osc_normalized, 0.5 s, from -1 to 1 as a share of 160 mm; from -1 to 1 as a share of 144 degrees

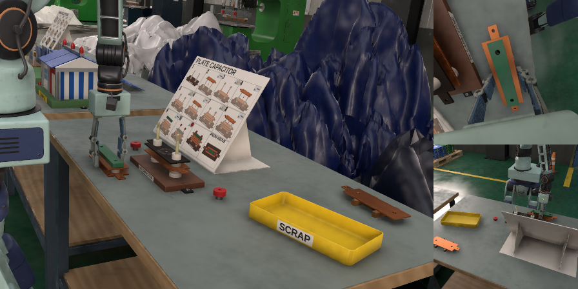R 330 259 22, 0 0 -100, -100 0 0, 55. Base. Camera -79 -934 457, 51 81 -29, 86 -51 9

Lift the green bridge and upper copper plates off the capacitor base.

[-0.002, -0.002, -0.018, -0.001, 0.001, -0.003, 0.05, 0.000, 0.000, 0.000]
